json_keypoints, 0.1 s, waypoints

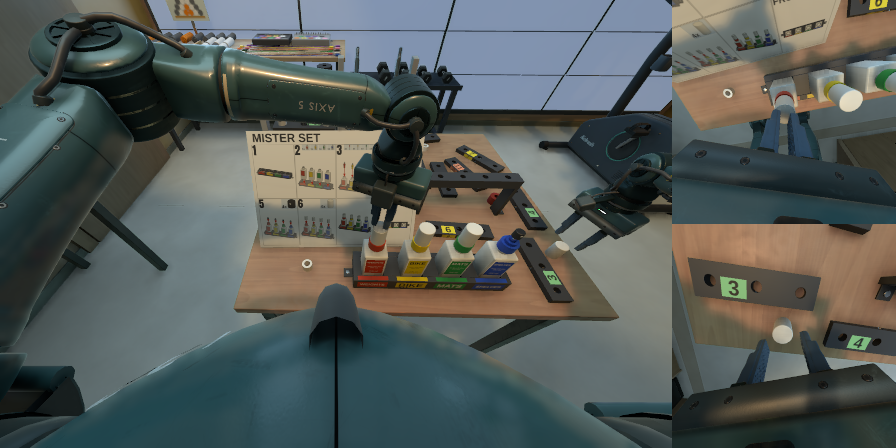R 459 -598 75, 0 1 -100, 94 33 1, 44. L 397 -87 214, 1 -1 -100, -44 -90 0, 12. Base. Head 0 50. Camera 106 0 548, 64 0 -77, 0 -100 0
{"right": {"points": [458.4, -598.8, 194.5, 428.7, -608.4, 74.3, 489.1, -587.2, 74.7]}, "left": {"points": [395.3, -86.1, 333.8, 389.9, -101.2, 213.8, 404.1, -72.4, 213.8]}, "base": [0.0, 0.0, 0.000], "head": [0.001, 0.873]}

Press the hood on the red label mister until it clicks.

{"right": {"points": [458.7, -597.7, 194.8, 429.0, -607.8, 74.7, 489.3, -586.4, 75.0]}, "left": {"points": [396.1, -86.2, 324.3, 389.9, -101.1, 204.3, 404.1, -72.3, 204.3]}, "base": [0.1, -0.2, 0.000], "head": [0.002, 0.861]}
